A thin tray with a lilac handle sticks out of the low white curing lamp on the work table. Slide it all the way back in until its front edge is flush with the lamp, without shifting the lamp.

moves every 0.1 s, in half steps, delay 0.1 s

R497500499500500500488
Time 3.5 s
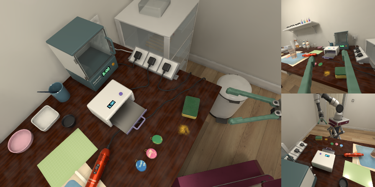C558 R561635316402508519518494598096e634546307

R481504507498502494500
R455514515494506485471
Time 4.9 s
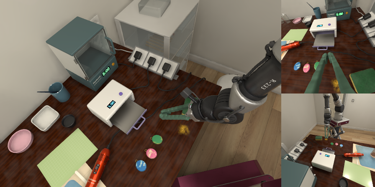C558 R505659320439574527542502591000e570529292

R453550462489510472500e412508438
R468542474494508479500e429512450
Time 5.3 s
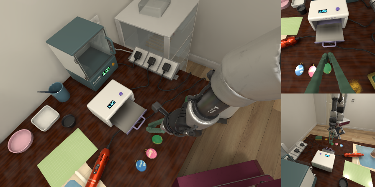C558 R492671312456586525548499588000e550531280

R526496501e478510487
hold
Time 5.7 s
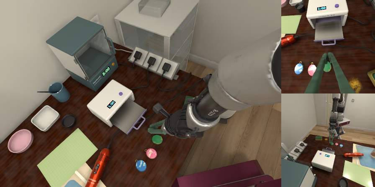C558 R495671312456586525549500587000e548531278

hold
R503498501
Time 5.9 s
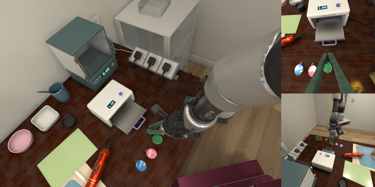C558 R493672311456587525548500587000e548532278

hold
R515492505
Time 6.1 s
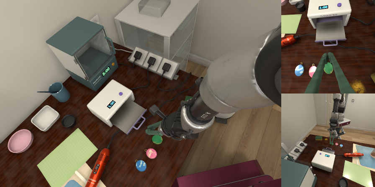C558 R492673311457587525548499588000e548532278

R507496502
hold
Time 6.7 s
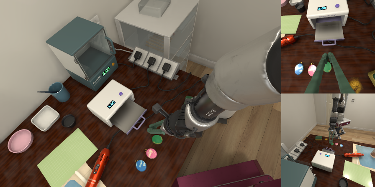C558 R494671312456586525548500587000e549531279

R486534514e441544493
R474534521e438548490
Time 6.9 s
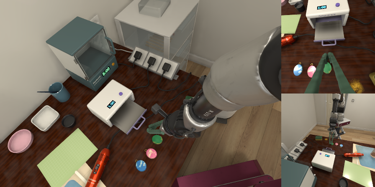C558 R493674312456586525548500587000e548532279

R469524525e449542490
R471512526e458536491
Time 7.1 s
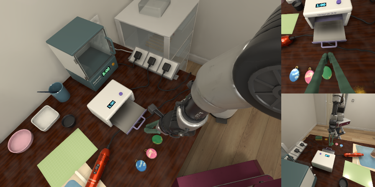C558 R490677315456586524548500588000e544536280

R470502527e464528490
R468498528e469526493
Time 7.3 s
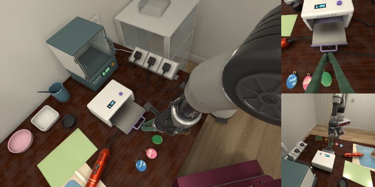C558 R486679318456587524548500588000e542539280

R461498532e471532498
R456498536e474536504
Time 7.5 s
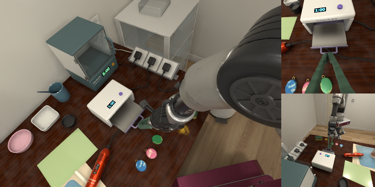C558 R483679320456587524548500588000e541540280

R453500540e477538513
R460498535
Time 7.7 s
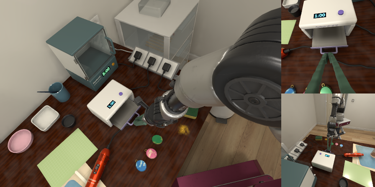C558 R477679324456587524548500588000e540542282

R471498526
R484500515
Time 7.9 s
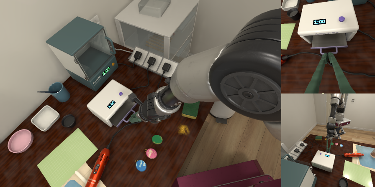C558 R473678328456587525548500587000e540545284

R491500510
hold
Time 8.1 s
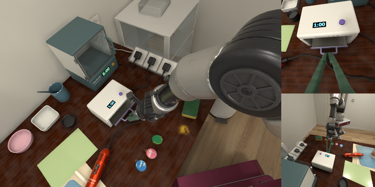C558 R471679329456587525548499587000e541546286

R500500504
hold
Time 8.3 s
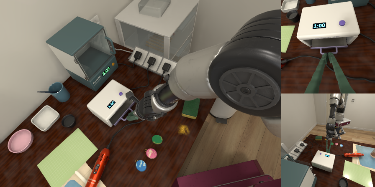C558 R471679330456586525548500588000e541546287

hold
hold
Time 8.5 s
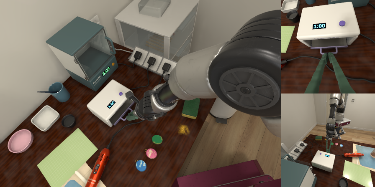C558 R471679330456586525548500588000e541546287

R499500503
R496498506
hold
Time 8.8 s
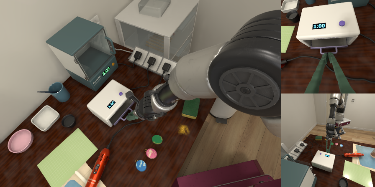C558 R470679330456586525548499587000e541547287

R499498503
hold
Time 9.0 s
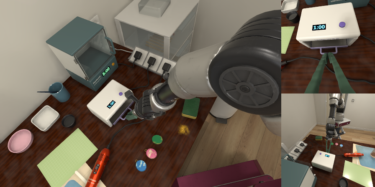C558 R470679330456586525548500587000e541547287

hold
hold
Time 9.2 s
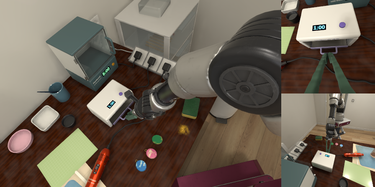C558 R470679331456586525548500587000e541547288

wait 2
R498502501
hold
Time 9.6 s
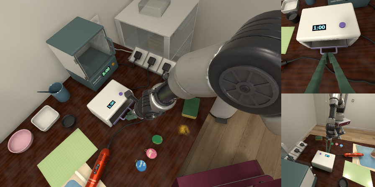C558 R470679331456586525548500587000e541547288

R497502499
hold
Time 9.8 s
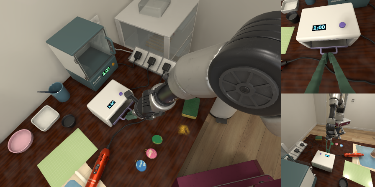C558 R470679331456586525549499587000e541547287

hold
R508498493
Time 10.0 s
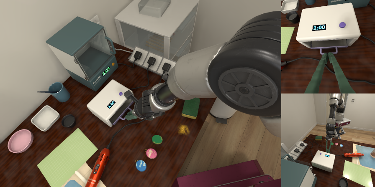C558 R469679331456586525549499587000e541547287

R518492485498500501530
R532474477
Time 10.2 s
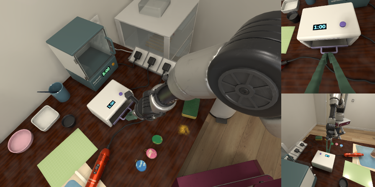C558 R470678329456586525549500587000e540547287

R540452471500500500540
R543434468500500500540
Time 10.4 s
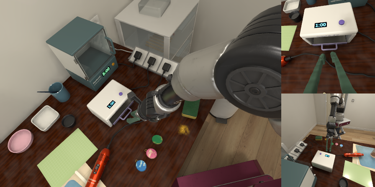C558 R474675327456586525549500587032e542543285

R543424468500500500540
R538426477500500500540
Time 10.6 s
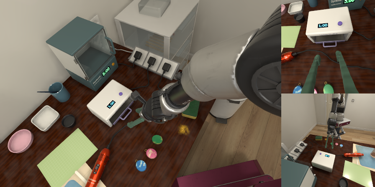C558 R478667323456586525549500587066e545536280

R528438483
R516464492
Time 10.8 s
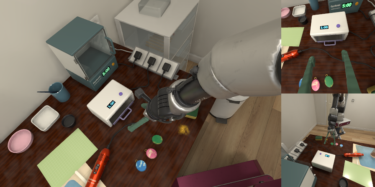C558 R482660321455586525549500587096e550529277

hold
hold
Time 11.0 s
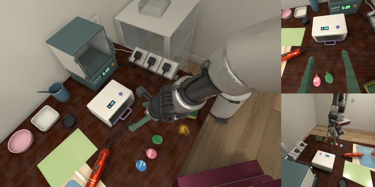C558 R483657320456586525549500587096e554526276

hold
hold
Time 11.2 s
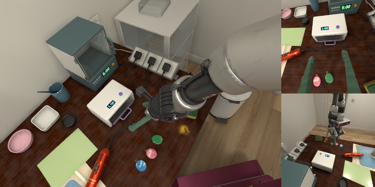C558 R483657320456586525549500587096e554526276

hold
hold
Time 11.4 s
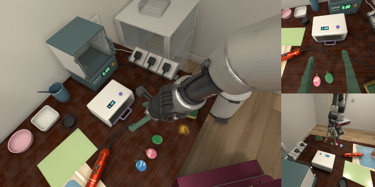C558 R483657320456586525549500587096e554526276

hold
hold
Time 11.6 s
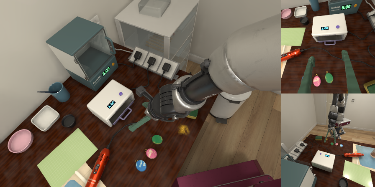C558 R483657320456586525549500587096e554526276

hold
hold
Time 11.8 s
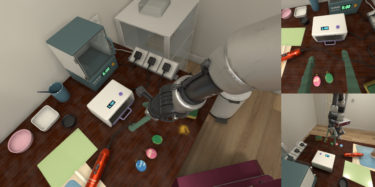C558 R483657320456586525549500587096e554526276

done
